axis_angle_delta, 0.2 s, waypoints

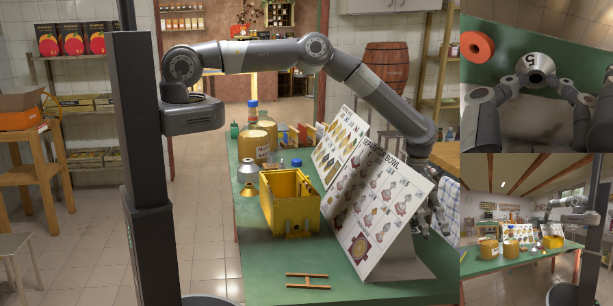R 660 -360 39, 0 -1 -100, -20 -98 1, 32, tips 0 -29 176, 30 115 165, 0 26 178, -30 111 168. Base. Camera -268 -1088 629, 37 87 -32, 91 -41 -4

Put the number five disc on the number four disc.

position: 0.0 0.0 0.2; rotation: 0.52 0.61 -0.60 0.5; gripper: 1.6; thumb: 0.0 0.5 -0.1; index: 0.0 -0.2 0.1; middle: 0.0 -0.7 -0.2; ring: 0.0 0.3 -0.2
base: 0.1 0.0 0.0
